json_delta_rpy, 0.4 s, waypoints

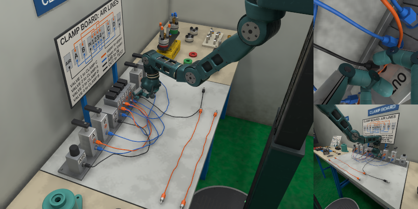R 577 -122 38, 49 11 -87, 87 -2 49, 31, tips 0 29 107, 18 10 137, -18 11 137. Base. Camera 29 923 973, 31 -71 -64, -92 -40 0

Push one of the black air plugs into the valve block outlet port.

{"arm": {"position": {"x": 0.4, "y": 0.3, "z": -0.6}, "rotation": {"roll": 0.1, "pitch": 0.1, "yaw": 0.1}, "grip": 0.06, "thumb": {"thumb_x": 0.0, "thumb_y": 0.0, "thumb_z": -1.0}, "index": {"index_x": -14.8, "index_y": -8.2, "index_z": -9.7}, "middle": {"middle_x": 15.2, "middle_y": -8.4, "middle_z": -9.5}}, "base": {"forward": 0.2, "left": 0.0, "turn_left": 0.0}}
